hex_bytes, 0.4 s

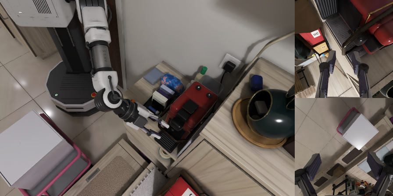R -751 371 385, 0 100 0, 100 0 4, 96. L 84 592 228, 78 59 -19, 56 -54 62, 36. Camera 794, 5 86 51, 100 -6 0

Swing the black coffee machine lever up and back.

7FD8008028008008000007F17F198D8127FF8139FE
